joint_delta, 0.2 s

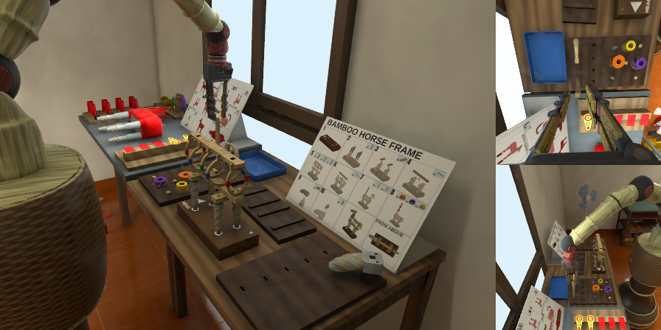R joints -26 39 23 62 0 56 -66, 681 323 942, -1 -1 -100, -100 -5 1, 35. Torso joints 251. Base. Camera 109 -818 1320, 48 77 -42, 86 -52 2

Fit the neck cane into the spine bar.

R500511507499500482500493 B500500500
